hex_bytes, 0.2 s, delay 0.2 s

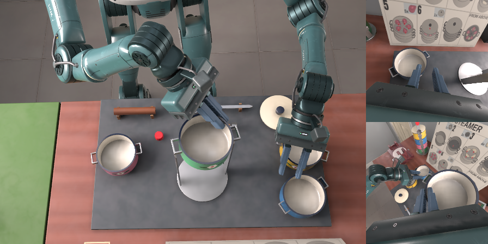R 48 707 290, 58 72 -37, -50 -4 -86, 6. L 225 907 240, -18 68 -71, -97 0 25, 28. Base. Camera 1004, -3 93 38, 100 3 0

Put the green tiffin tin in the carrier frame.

7B280183D800800800FFF800800800800800800BDD800800800
